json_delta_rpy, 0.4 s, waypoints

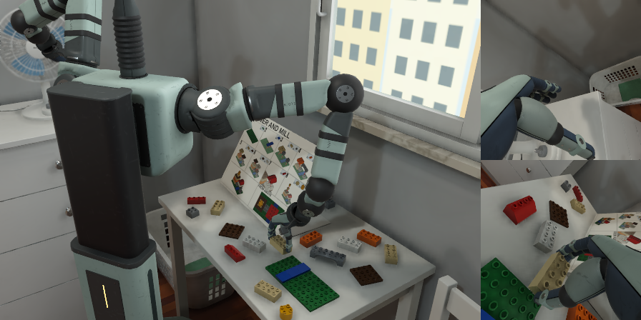R 166 -353 50, 0 1 -100, 54 84 1, 59, tips 13 5 105, 20 77 107, 5 76 105, -8 36 47. L 276 427 404, 0 0 -100, -100 0 0, 81, tips 13 10 103, 18 -89 104, 3 -90 105, -11 -90 102. Base. Camera -792 -671 792, 82 38 -43, 41 -91 -1

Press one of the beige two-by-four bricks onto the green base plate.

{"right": {"position": {"x": -70.8, "y": -103.3, "z": -4.9}, "rotation": {"roll": -0.2, "pitch": 0.1, "yaw": -0.1}, "grip": 0.55, "thumb": {"thumb_x": 0.3, "thumb_y": 18.3, "thumb_z": -1.4}, "index": {"index_x": -0.2, "index_y": -3.1, "index_z": 0.4}, "middle": {"middle_x": -0.2, "middle_y": -14.4, "middle_z": -2.0}, "ring": {"ring_x": 0.0, "ring_y": -0.4, "ring_z": -0.1}}, "left": {"position": {"x": -0.4, "y": -0.3, "z": 0.2}}, "base": {"forward": -0.1, "left": -0.1, "turn_left": 0.0}}
